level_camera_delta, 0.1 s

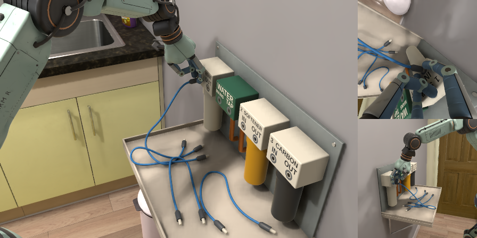R 34 511 935, 37 92 14, 85 -40 33, 31, tips 0 28 103, 18 10 147, -18 10 147. Camera 1564, -1 58 82, 100 2 0

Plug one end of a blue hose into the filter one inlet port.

R500500500500500500501t500500499i500500500m500500500
